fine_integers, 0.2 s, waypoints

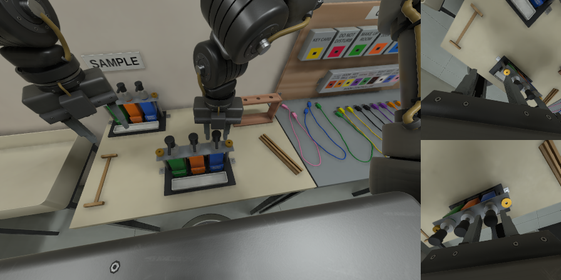R 370 -66 988, 0 0 -100, -17 -99 0, 40. L 363 191 1066, 0 0 -100, 47 -89 0, 61. Base. Camera 122 -11 1315, 58 -9 -81, -15 -99 0
36968,-6631,98760,31281,-2604,-69,4017,36302,19086,106637,-30487,-7520,1,6079,0,0,0

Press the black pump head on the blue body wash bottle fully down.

36993,-6638,98799,31296,-2582,-47,4017,36296,19128,106639,-30468,-7484,-130,6079,32,0,1
